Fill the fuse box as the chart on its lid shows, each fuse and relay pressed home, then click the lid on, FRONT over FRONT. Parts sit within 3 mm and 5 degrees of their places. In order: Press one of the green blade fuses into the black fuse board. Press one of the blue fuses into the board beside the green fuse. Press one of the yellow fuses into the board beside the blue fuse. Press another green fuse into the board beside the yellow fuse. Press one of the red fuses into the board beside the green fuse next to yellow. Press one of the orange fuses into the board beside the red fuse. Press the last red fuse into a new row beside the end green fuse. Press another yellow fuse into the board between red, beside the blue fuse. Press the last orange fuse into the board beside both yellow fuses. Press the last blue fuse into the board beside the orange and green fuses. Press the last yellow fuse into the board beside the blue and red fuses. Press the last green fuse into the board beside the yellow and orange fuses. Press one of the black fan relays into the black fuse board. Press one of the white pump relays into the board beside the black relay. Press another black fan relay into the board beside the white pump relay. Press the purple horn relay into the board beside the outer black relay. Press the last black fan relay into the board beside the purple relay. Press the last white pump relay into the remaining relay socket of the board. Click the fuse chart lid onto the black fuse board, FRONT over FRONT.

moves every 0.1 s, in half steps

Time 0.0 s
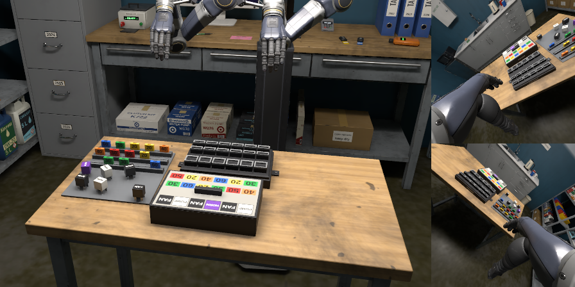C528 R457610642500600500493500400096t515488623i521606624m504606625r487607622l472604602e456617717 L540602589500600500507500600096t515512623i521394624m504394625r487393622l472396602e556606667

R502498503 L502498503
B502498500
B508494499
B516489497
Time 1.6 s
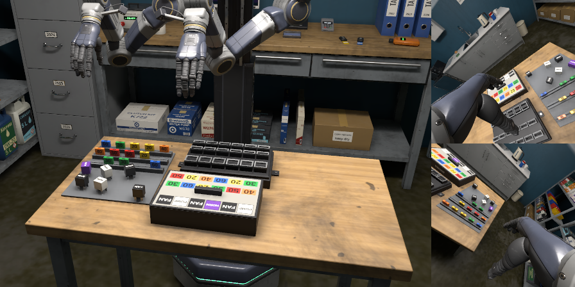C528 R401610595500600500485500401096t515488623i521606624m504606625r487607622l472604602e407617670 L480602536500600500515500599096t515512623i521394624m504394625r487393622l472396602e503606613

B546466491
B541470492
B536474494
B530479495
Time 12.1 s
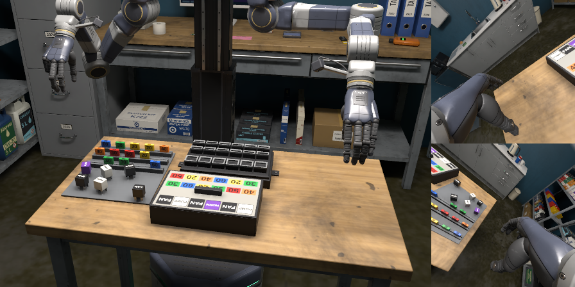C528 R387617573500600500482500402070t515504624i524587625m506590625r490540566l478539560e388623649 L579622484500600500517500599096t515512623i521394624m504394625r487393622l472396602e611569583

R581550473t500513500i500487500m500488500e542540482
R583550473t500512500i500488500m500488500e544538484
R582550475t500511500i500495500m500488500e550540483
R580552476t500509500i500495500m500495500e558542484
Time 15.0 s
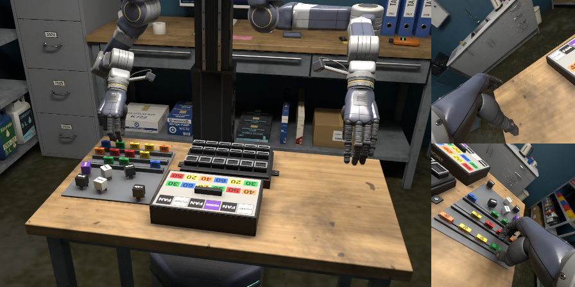C528 R425654560500600500484500401023t515528624i524566625m506567625r490540566l478538560e396627653 L579622484500600500517500599096t515512623i521394624m504394625r487393622l472396602e611569583

R496524502t500505500i500495500m500496500e480482505
R496524502i500495500m500496500e484484504
R498522502t500504500i500495500m500495500e484484502
R500516502t500505500i500495500m500495500e484486498
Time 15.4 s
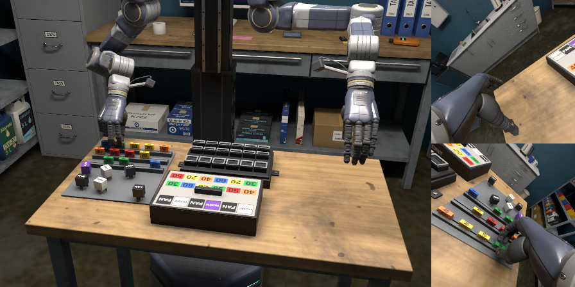C528 R425659560500600500484500401013t515533625i524560625m506561625r490540566l478538560e392623654 L579622484500600500517500599096t515512623i521394624m504394625r487393622l472396602e611569583

R500508502t500505500i500495500m500495500e483488494
R498504502t500505500i500495500m500495500e489492495
Rt500501500i500495500m500495500
Ri500500499m500495500
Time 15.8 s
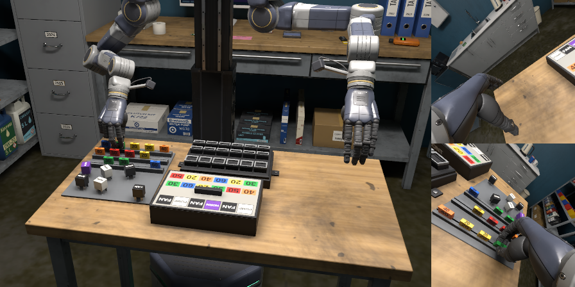C528 R425660560500600500484500401006t515535625i524556626m506556626r490540566l478538560e389622654 L579622484500600500517500599096t515512623i521394624m504394625r487393622l472396602e611569583

Rt500508497i499496498m500498498r500500499
Rt501518494i498493497m500496497r500500497l501501498
Rt502525490i498489496m500492495
Ri498488496m499490495r500500497l501501497
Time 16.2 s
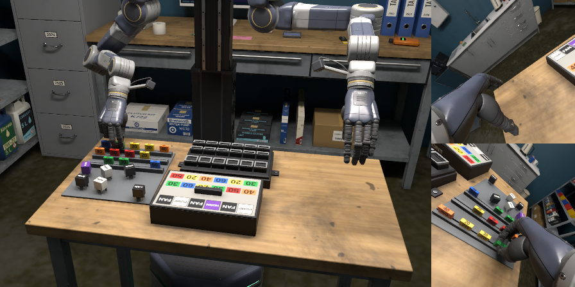C528 R425660560500600500484500401004t515537624i524556625m507556625r490540564l479539558e389622654 L579622484500600500517500599096t515512623i521394624m504394625r487393622l472396602e611569583

R498498502r500500497
R500482502l501500498e486492488
R500462502r500500497l500500498e471482476
R504436501t503523491l500500498e454470454
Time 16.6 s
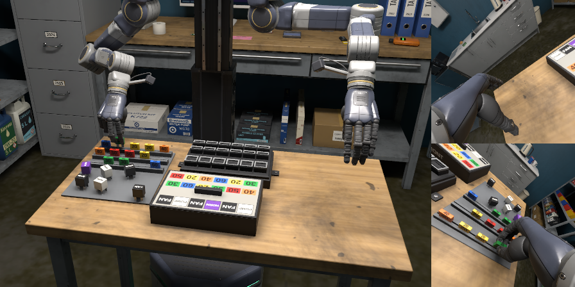C528 R425654560500600500484500401003t515537624i525555626m505556625r490540561l479540555e386620652 L579622484500600500517500599096t515512623i521394624m504394625r487393622l472396602e611569583

R512414498e459480435
R539418491r500501497l500501498e486510405
R568440483498500500500e516534373
R590466478e536542360
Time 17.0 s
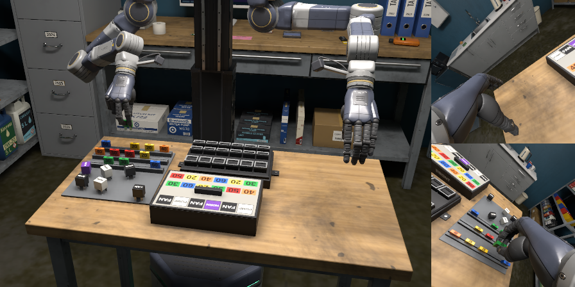C528 R435639557500600499484499401003t515537624i525555626m505557625r490541558l478541553e383620632 L579622484500600500517500599096t515512623i521394624m504394625r487393622l472396602e611569583

R600488477498502500500t504522491i496488495r500501498l500501498e555538364
R604498477e566528373
R604500479498500500500e574518384
R602500479r500501499e577508393
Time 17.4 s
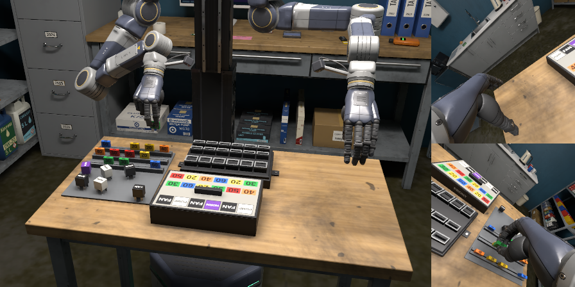C528 R458638551500600498483498401003t515537624i523555626m505556625r490542556l478541551e396627604 L580622484500600500517500599096t515512623i521394624m504394625r487393622l472396602e611569584

R602500479498500500500e580498403
R602502479496500501500e582490415
R600504479e580488429
R581516484e561494458
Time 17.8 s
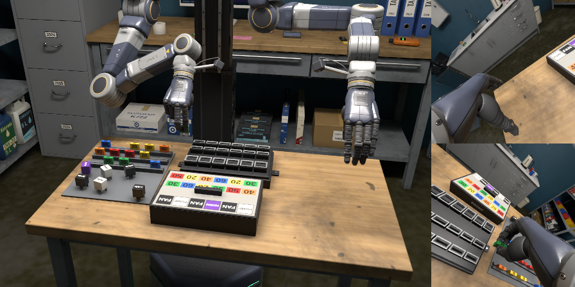C528 R480639546499600497482497402003t515537624i523555626m505556625r490543556l478541551e414625585 L580623484500600500517500599096t515512623i521394624m504394625r487393622l472396602e611569584

R557530489e538500483
R530532496e517510504
R508526501e506516517
R501518504e500514518
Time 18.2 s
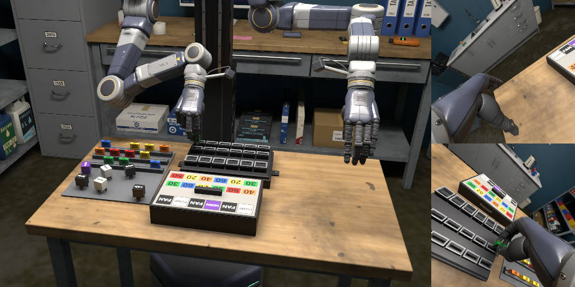C528 R485646545499600497483497402003t515537624i523555626m505556625r490543556l478541551e420627584 L579622484500600500517500599096t515512623i521394624m504394625r487393622l472396602e611569584

R498512502
R498506502
hold
R498500502
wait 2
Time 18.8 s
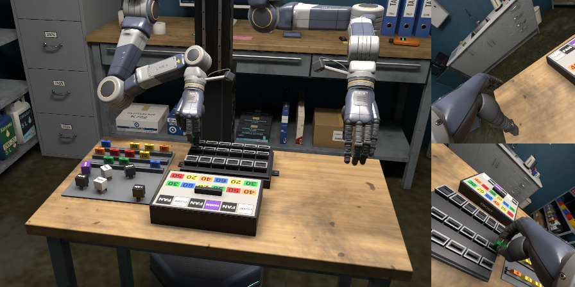C528 R485647545499600497483497402003t515537624i523555626m505556625r490543556l478541551e419628586 L580622484500600500517500599096t515512623i521394624m504394625r487393622l472396602e611569584

R502498504
R506498503500502498500
R504502503
R502508504
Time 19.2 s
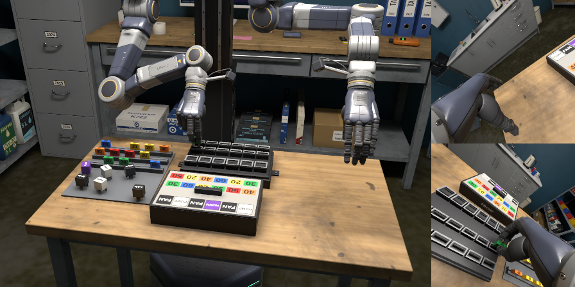C528 R486647545500600497482497402003t515537624i523555626m505556625r490543556l478541551e420628586 L580622484500600500517500599096t515512623i521394624m504394625r487393622l472396602e611569584

R498510502
R498512502
R498512502
R498510502
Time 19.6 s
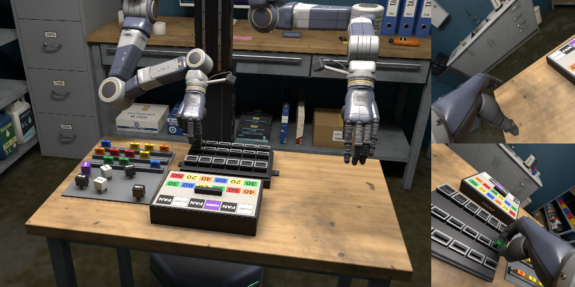C528 R487650545500600496482496402003t515537624i523555626m505556625r490543556l478541551e420629587 L579622484500600500517500599096t515512623i521394624m504394625r487393622l472396602e611569584

hold
R498506502500500500500
hold
hold
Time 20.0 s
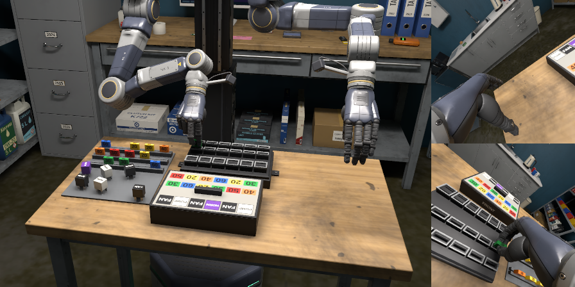C528 R487650545500600496482496402003t515537624i523555626m505556625r490543556l478541551e420629587 L580622484500600500517500599096t515512623i521394624m504394625r487393622l472396602e611569584

R497508504
R497512504t506536481i496480490m500484491r500500501l501500501
R497522506t510551463i494471483m499475484
R495528507t511554458i493469481m500473482
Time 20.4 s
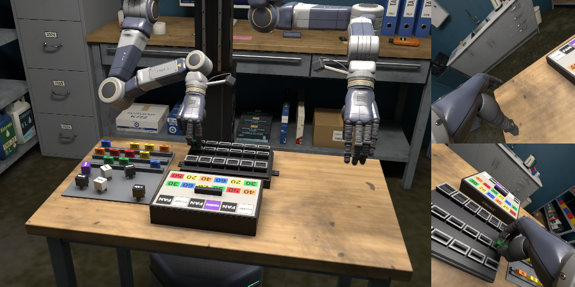C528 R487651545501600495482496402002t515538624i524555625m502555624r490542557l479541552e419630589 L580622484500600500517500599096t515512623i521394624m504394625r487393622l472396602e611569583

R493534509t511554457r499501499
R493538509t510553457i493470482m499473482l500500499
R495534509
R497534506
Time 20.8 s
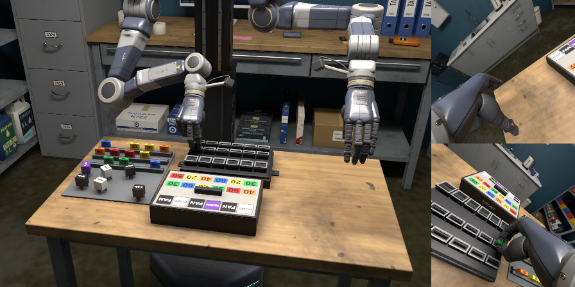C528 R486652545501600494482494402001t516540623i524556626m506556624r490543556l478542551e418631591 L580622484500600500517500599096t515512623i521394624m504394625r487393622l472396602e611569583

hold
hold
R497522504t506543472i494476487m498479487
R499510504t501517494i498491497m500492497e501496494
R498504502t500499500i500501500m499500500e501494490
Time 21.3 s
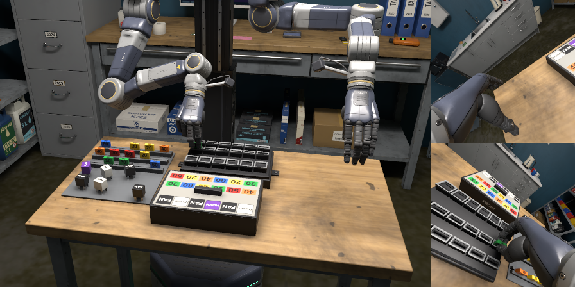C528 R486652545501600495482495402002t517539623i525556626m507557624r490543556l478542551e418630590 L579623484500600500517500599096t515512623i521394624m504394625r487393622l472396602e611569583

R498496502t500498500i499502500m499502500
R499478504t500498499i499503500m499503500
R491458505t500497499i499504499m500504499
R459452513t499488500i500511499m500512500r500498504l500499504
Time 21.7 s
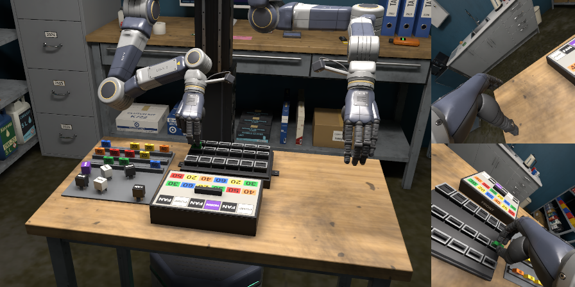C528 R485648545500600496482496402009t516535623i523559626m506560624r490543556l478542551e419629587 L580622484500600500517500599096t515512623i521394624m504394625r487393622l472396602e611569584

R424460520t499487501i500512500r500499503l500499503e449500529
R402478525502498500500r500498507l501498506e429506556
R394492526r500499504l500500503e421506577
R394498526r500500504l500500503e423502591
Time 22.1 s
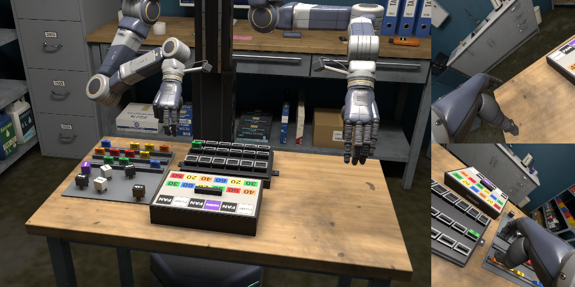C528 R466642550501600497483497401033t515523624i523571625m506571625r490541562l478540556e405630599 L579622484500600500517500599096t515512623i521394624m504394625r487393622l472396602e611569584

R394500526r500500502l500500502e424492599
R394500526502500502500r500500502e424478602
R392500526r500500502e427466608
R392500526502500500500r500500502l501500501e434456617
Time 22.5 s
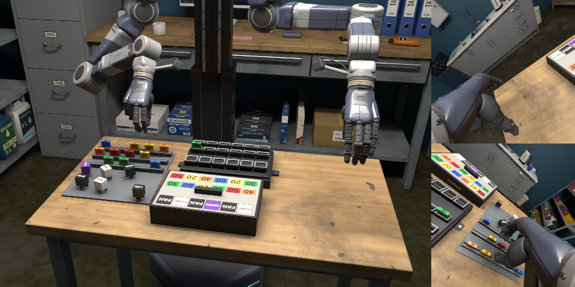C528 R444642555500600497484498401034t515522624i523571625m506571625r490541565l478540558e388626622 L580622484499600500517500599096t515512623i521394624m504394625r487393622l472396602e611569584

R392502526502500500500r500499501e447448622
R394508526e463442624
R400514525502500500500
R418524521e487444590
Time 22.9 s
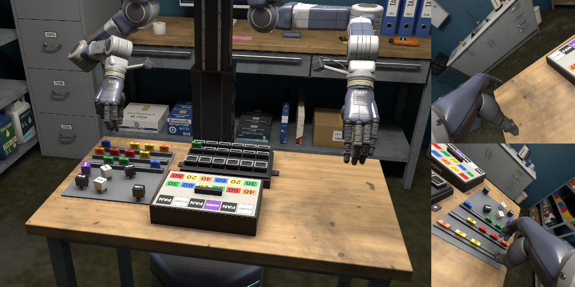C528 R422644560500600499485499401034t515522624i523571625m506571625r490540566l479540559e380614648 L579622484500600500517500599096t515512623i521394624m504394625r487393622l472396602e611569584

R441530514e483442559
R465526509l500499501e481452529
R484520504e487470508
R494516503e492484499
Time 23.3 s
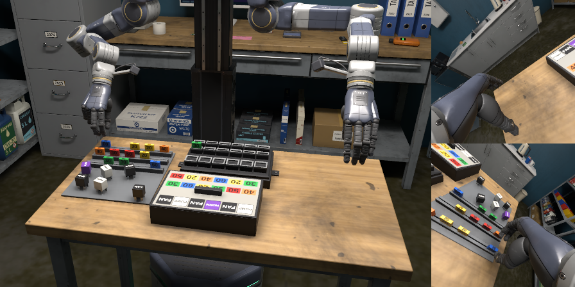C528 R413649562500600499484499401034t515522624i523571625m506571625r490540566l479539560e377604657 L579622484500600500517500599096t515512623i521394624m504394625r487393622l472396602e611569583

R498512502e492486497
hold
hold
hold
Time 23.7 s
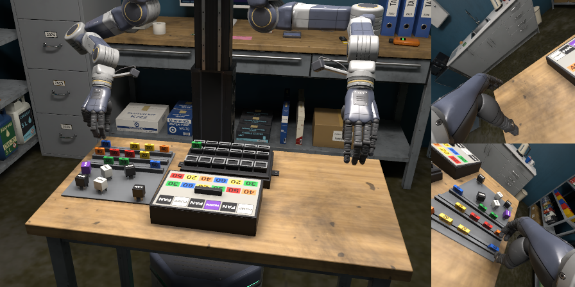C528 R413651562500600499484499401034t515522624i523571625m506571625r490540566l478539560e376602657 L579622484500600500517500599096t515512623i521394624m504394625r487393622l472396602e611569583

R500508502t500504501i500495500m500496501e497498494
R500518502500500502500e493494493
R501526504t500504500i500495500m501496500e489486489
R501528504t500506500i500494500m501495500e486480486
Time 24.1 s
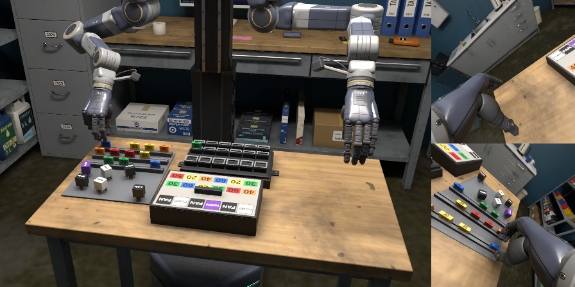C528 R413655562500600500484499401026t515526625i523566626m506567626r490540566l478539560e374600655 L579622484500600500517500599096t515512623i521394624m504394625r487393622l472396602e611569583

R498526502502500500500t500506500i500495500m500495500e488488487
R500522502i500494500m500495500e493494489
R500516502t500505500i500494500m500494500
R500508502t500505500i500494500m500495500
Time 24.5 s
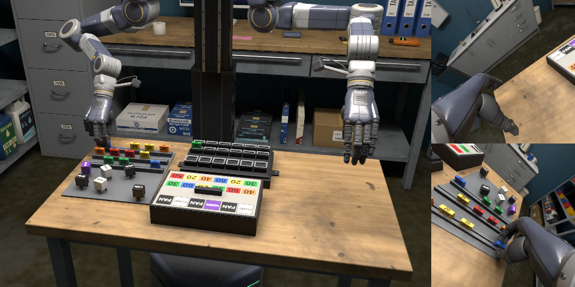C528 R413660562500600501484501401013t515532625i524560626m507561625r490540566l478539560e372598653 L579622484500600500517500599096t515512623i521394624m504394625r487393622l472396602e611569583

Rt500505500i500494500m500495500
Rt500506500i500494500m500494500
R498500502t500501499i500499499m500494499
Rt500507497i499496498m500498498l501500499
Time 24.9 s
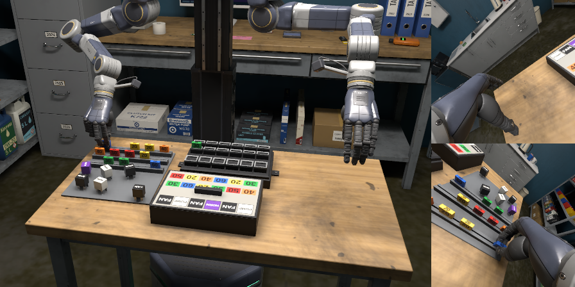C528 R413660562500600500484500401006t515535625i524555626m507556626r490540566l478539560e373599653 L579622484500600500517500599096t515512623i521394624m504394625r487393622l472396602e611569583

Rt501516494i498492496m499495496r500501498l501501498
Rt502524491i498489496m499492495r500500497l501500497
Rt502524490i497488495m499490495r500500497l501500497
R500496502t503523491r500500497l501500497
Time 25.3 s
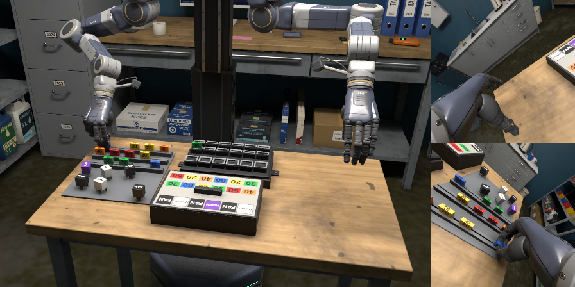C528 R413660562500600501484500401003t515537624i524555626m506556625r490540563l479539557e373599654 L579622484500600500517500599096t515512623i521394624m504394625r487393622l472396602e611569583

R500478502r500500497
R502456502i498487495r500500497l500500498
R506430501r500500497l500500498
R518412498498500500500
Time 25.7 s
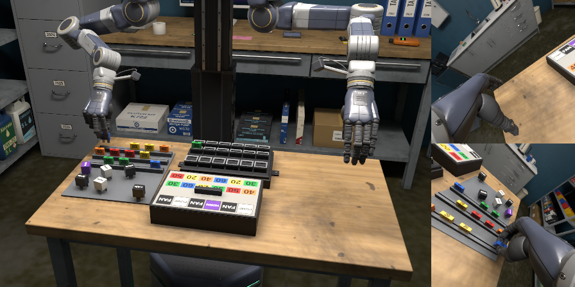C528 R413651562500600500484500401003t515537624i524555626m506556625r490540560l479539554e371595652 L579622484500600500517500599096t515512623i521394624m504394625r487393622l472396602e611569583

R547422492r500501497l500501498e479492434
R575446484e482520391
R592472478e500544357
R600490477498500500500r500501499l500501499e523556346
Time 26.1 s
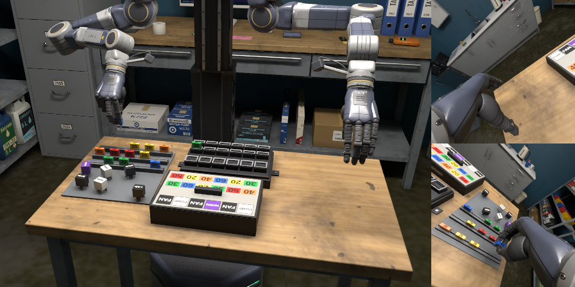C528 R425639560500600499484499401003t515537624i524555626m507556625r490541557l479540552e368598631 L579622484500600500517500599096t515512623i521394624m504394625r487393622l472396602e611569583

R602498479e545554345
R602500479e563548351
R602502479498500500500r500501499l500501499e579540363
R602502481e591532379
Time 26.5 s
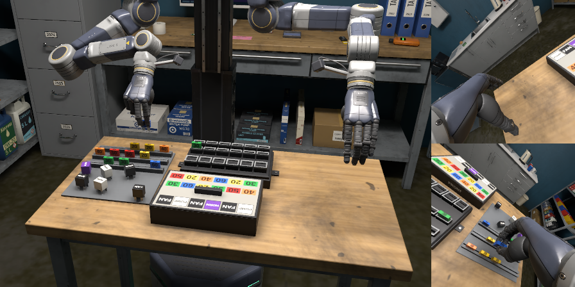C528 R450639553499600498484498401003t515537624i524555626m507556625r490542556l478541551e381608599 L579622484500600500517500599096t515512623i521394624m504394625r487393622l472396602e611569584

R602500481e599522392
R604500479498500500500e603514404
R604500479e604506418
R602500479e602500432
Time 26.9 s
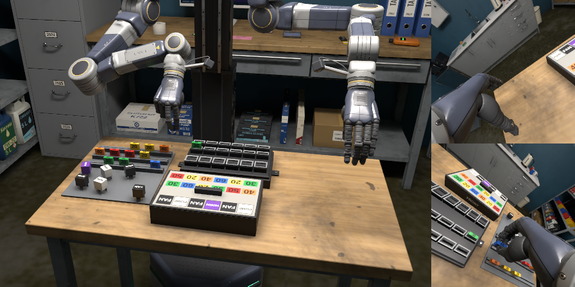C528 R473639548499600498483498401003t515537624i524555626m507556625r490542556l478542551e403612578 L580622484500600500517500599096t515512623i521394624m504394625r487393622l472396602e611569584

R600502479e598494447
R594506482e592494460
R575520486496500499500e568498477
R549532492
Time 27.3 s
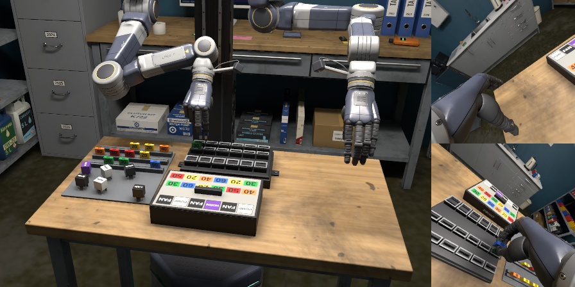C528 R493641544499600497483497402003t515537624i524555626m507556625r490542556l478542551e422611568 L580623484500600500517500599096t515512623i521394624m504394625r487393622l472396602e611569584

R524530497
R504522501
R498516502
R498512502
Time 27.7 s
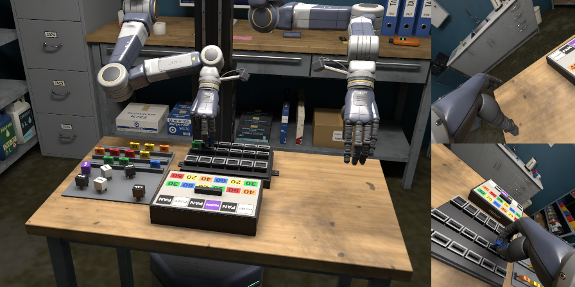C528 R496647543499600496483496402003t515537624i524555626m507556625r490542556l478542551e424613569 L579622484500600500517500599096t515512623i521394624m504394625r487393622l472396602e611569584

R498506502
hold
hold
hold
hold
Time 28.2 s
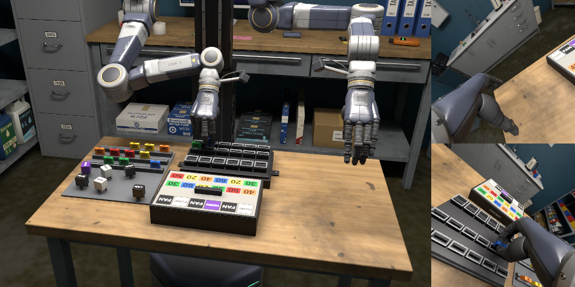C528 R496648543499600496483496401003t515537624i524555626m507556625r490542556l478542551e424613570 L580622484500600500517500599096t515512623i521394624m504394625r487393622l472396602e611569584

R499502504502504498500
R499504506504508498500
R499508504
R498510502
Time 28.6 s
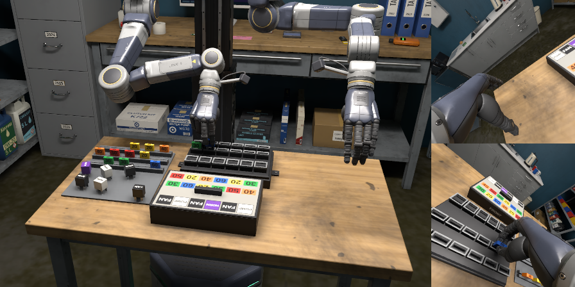C528 R496649543500600498480498402003t515537624i524555626m507556625r490542556l478542551e425614570 L580622484500600500517500599096t515512623i521394624m504394625r487393622l472396602e611569584

R496510502
R496508502
hold
R498506502t504523491i496487494r499501500
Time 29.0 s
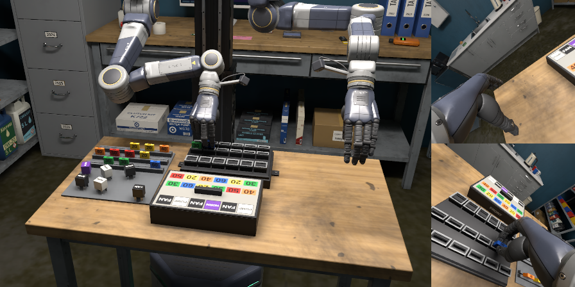C528 R496650543500600497480498402003t515537624i524555626m507556625r490542556l478542551e424615571 L580622484500600500517500599096t515512623i521394624m504394625r487393622l472396602e611569584

hold
hold
R497508504t505528487i497484493m499488494l501500501
R497512504t508544472i495475487m498479488r500500501
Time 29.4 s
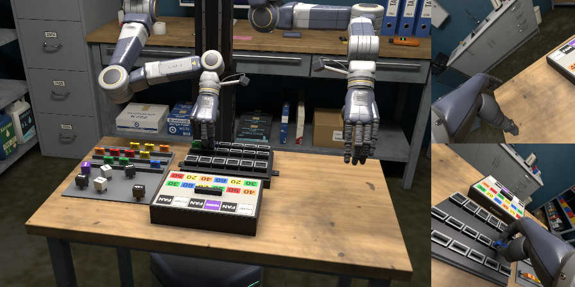C528 R496650543501600497480497402003t515537624i522555625m507556625r490543556l478542551e424615571 L580622484500600500517500599096t515512623i521394624m504394625r487393622l472396602e611569584

R495520507t511554458i494468481m497473482
R495528507i493468480m497473481
R493532509m497472481r500500499e493508507
R493540511t510553457i492469481l500500499e491508509
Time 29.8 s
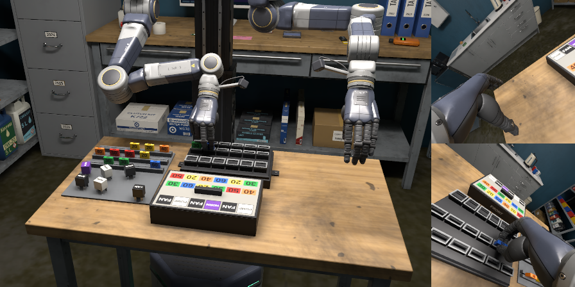C528 R496653543501600496480496402001t516538623i524555625m507555624r490543557l478542552e423616572 L580622484500600500517500599096t515512623i521394624m504394625r487393622l472396602e611569583

hold
R495532509504500501500
hold
hold
R497520506t507544472i494476488m498479488
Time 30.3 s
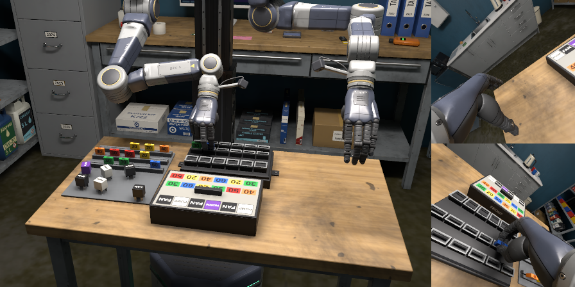C528 R496653543502600495480496402001t516538623i524555625m506555624r490543556l478542551e423616572 L580622484500600500517500599096t515512623i521394624m504394625r487393622l472396602e611569583

R497510504t502517494i498491497m499492497
R499504504t500499500i500501500m500501500
R498496502t500498500i500502500m500502500
R499478504t500498499i500503499m500503499
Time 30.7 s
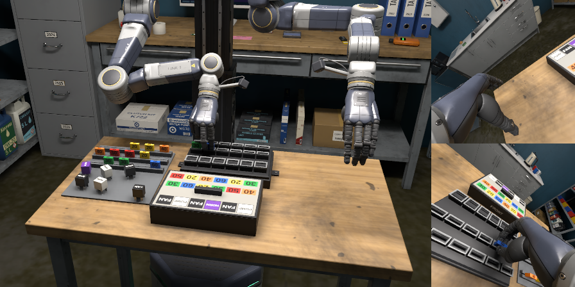C528 R496652543501600497480497402005t516536624i524556626m506557625r490543556l478542551e424616572 L580623484500600500517500599096t515512623i521394624m504394625r487393622l472396602e611569583

R490458503t500497499i500504499m500503499
R460452505t500488500i500512500m500512501r500500503l500498504e469484494
R426458504502498500500t500487501i500512500r500499504l500499503e435486508
R404476504t500491501r500498507l501498506e411494530
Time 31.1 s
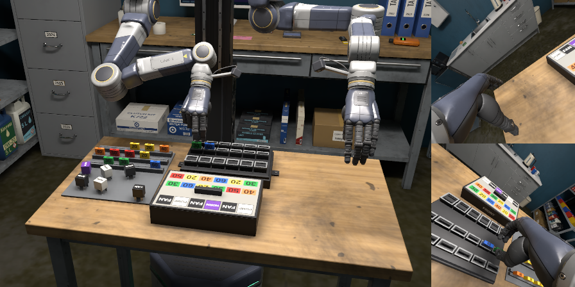C528 R488643544501600498480498402026t516526624i524567625m506568625r490542559l478540553e417613572 L580622484499600500517500599096t515512623i521394624m504394625r487393622l472396602e611569584

R396490505502496502500m500503500r500499504l501500503e401498547
R394498506r500501503l500500503e401496561
R396502505r500500502l500500502e402492571
R398508505500498500500r500500502e406488583
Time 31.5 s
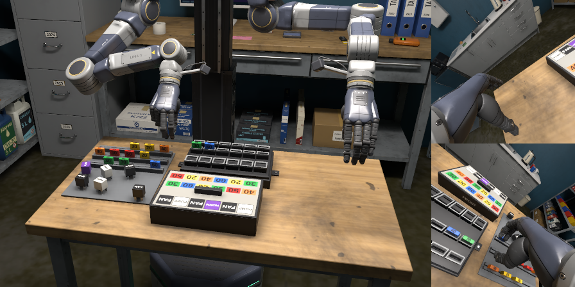C528 R468642544500600499482499402033t515523624i524570625m506570625r490542563l478540557e395612585 L579622484500600500517500599096t515512623i521394624m504394625r487393622l472396602e611568584

R404514504502496502500
R422524504r500500501l501500501
R444530503r500499501
R468526502500500500500
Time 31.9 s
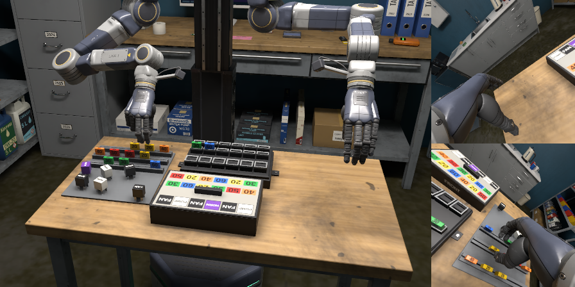C528 R448647545500600500484500401033t515523624i524570625m506570625r490541565l479540559e381610602 L579622484500600500517500599096t515512623i521394624m504394625r487393622l472396602e611569584

R486518502r500499501l500499501
R494514501
R496512502
hold
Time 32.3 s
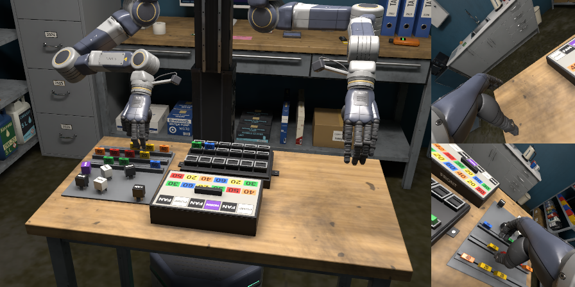C528 R446651545500600500484500401033t515523624i524570625m506570625r490540566l478539560e380611605 L580622484500600500517500599096t515512623i521394624m504394625r487393622l472396602e611569584

hold
hold
R500508500t500504500i499497500m500495500
R502518500
